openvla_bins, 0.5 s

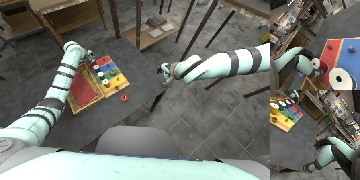R 137 -63 500, 1 44 90, -27 -86 43, 65, tips 13 0 105, 18 78 106, 4 78 106. L -297 -203 692, 0 44 90, 9 89 -44, 29, tips 13 -17 105, 17 -59 105, 4 -58 105. Base. Camera 582, -1 -44 -90

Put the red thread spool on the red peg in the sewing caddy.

128 128 128 128 128 128 206 128 128 128 128 128 128 128 128 128 128 128 129 128 128 128 148 128 146 130 129 113 130 128 116 129 128 128 128
